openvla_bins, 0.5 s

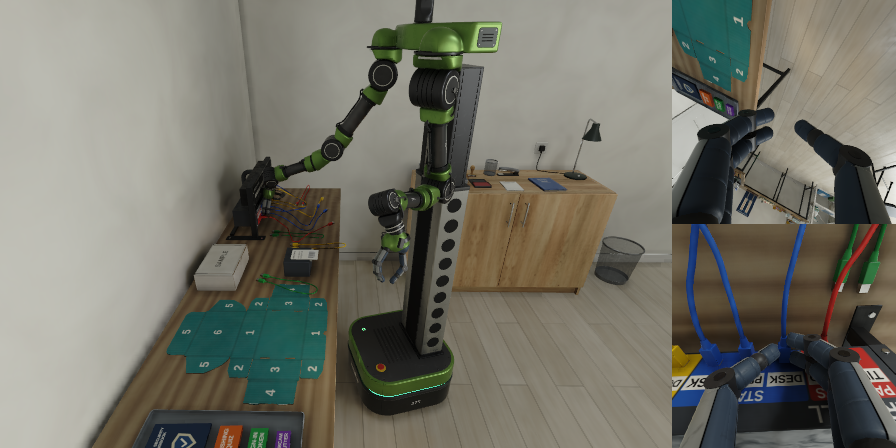R -370 -66 1945, -22 87 44, 4 46 -89, 7, tips 0 -13 145, 12 11 146, -12 12 147. L 160 168 1153, -23 97 4, 93 21 30, 22, tips 0 20 146, 12 -19 147, -12 -19 147. Base. Camera 1706, -1 -89 -46

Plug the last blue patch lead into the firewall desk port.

136 129 129 128 128 128 35 128 113 132 128 143 131 128 143 131 127 128 128 128 128 128 44 128 128 128 128 128 128 128 128 128 128 128 128
